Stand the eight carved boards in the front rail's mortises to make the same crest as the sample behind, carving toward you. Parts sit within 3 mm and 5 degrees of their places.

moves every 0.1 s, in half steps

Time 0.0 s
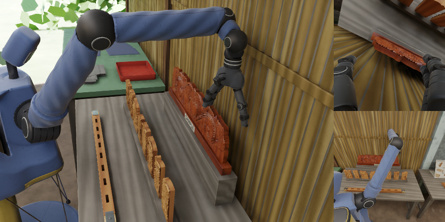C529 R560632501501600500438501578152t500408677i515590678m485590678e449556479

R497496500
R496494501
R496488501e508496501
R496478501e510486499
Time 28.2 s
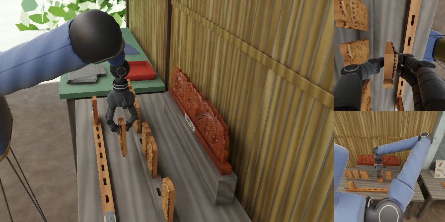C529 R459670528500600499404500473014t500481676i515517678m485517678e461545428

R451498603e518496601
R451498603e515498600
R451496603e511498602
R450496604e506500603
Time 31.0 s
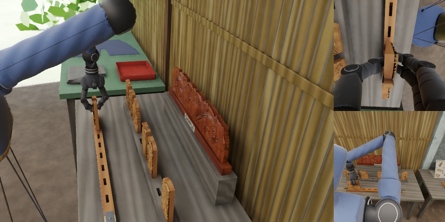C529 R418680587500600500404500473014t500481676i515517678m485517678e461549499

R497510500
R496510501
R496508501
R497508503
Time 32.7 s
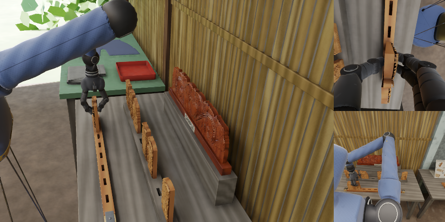C529 R418683587500600500404500473018t500478676i515519678m485519678e462552500

hold
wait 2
R497492503t500495500i500506500m500505500
R497476505t500492500i500509500m500509500
R495454510
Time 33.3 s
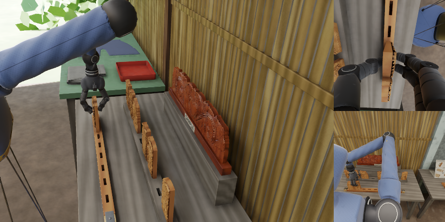C529 R418681588500600500404500473028t500474676i515524678m485524678e462550499

R495432512
R500424518e481454490
R519430528t500499500m500501500
R538446541
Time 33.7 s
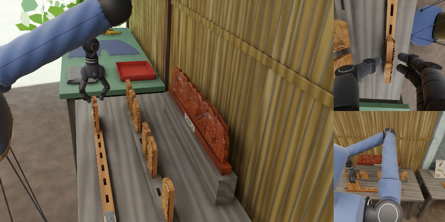C529 R419667591500600501404500473037t500470676i515529678m485529678e458542498

R563462554
R579478561
R587490565e492504531
R586500563e490508538
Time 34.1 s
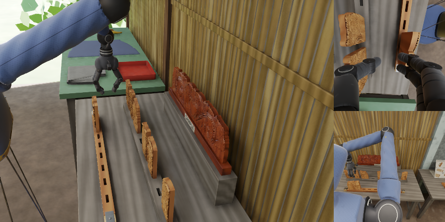C529 R435662603499600500404499473037t500469676i515529678m485529678e456541502

R587504565e491514542
R586506560e492520543
R579506556e492520543
R569504546e494520539
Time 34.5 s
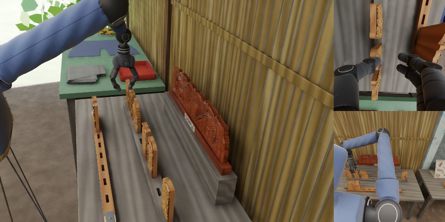C529 R453663615499600500404499473037t500469676i515529678m485529678e454544511

R548502535e495514531
R531500524
R512500511
hold
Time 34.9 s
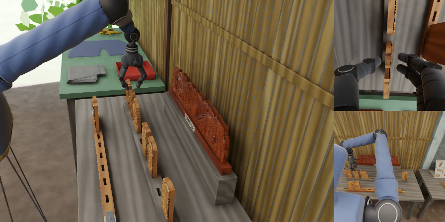C529 R461663621499600500404499473037t500469676i515529678m485529678e453545515

hold
hold
hold
hold
R497500503
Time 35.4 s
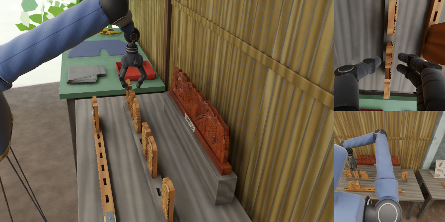C529 R461664621500600500404500473037t500469676i515529678m485529678e453545515

hold
hold
hold
R497518503t500501500i500499500
R497542503t500506499i500495499m500495499
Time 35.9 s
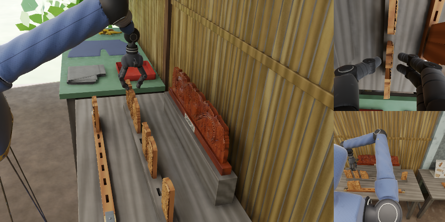C529 R461664621500600500404500473037t500469676i515529678m485529678e453546516

R497568503t500503500i500497500m500497500
R500578503t500505499i500496499m500496499
R497568503t500511497i500491498m500491498
R497546500t500504500i500496500m500496500e508530509
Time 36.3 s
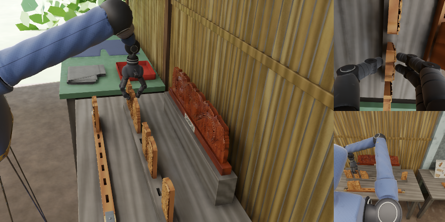C529 R462680621500600500404500473026t500476675i515524677m485524677e456556518

R496522498t500502501i500497501
Rt500497502i500503501m500498501
Rt500497501m500497501
Rm500496500
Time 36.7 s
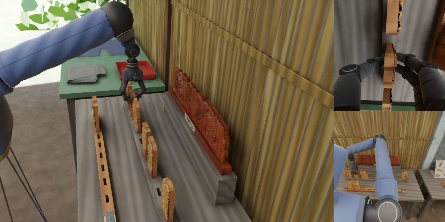C529 R461683621500600500404500473022t500477676i515522678m485521678e457557518

Rm500496500
Rm500495500
hold
Rm500496500
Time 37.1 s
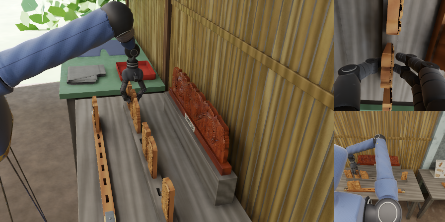C529 R461683621500600500404500473022t500475677i515524678m485516678e457557518

Rt500506498i500496499m500497498
Rt500515495i500489497m500491496
Rt500523491i500483494m500485493
Rt500521491i500485494m500482492
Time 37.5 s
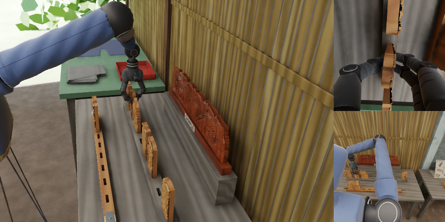C529 R461683621500600500404500473015t500479675i515518676m485516678e457557518

Rt500521491i500486495m500479492
hold
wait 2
R498478501
R497456503
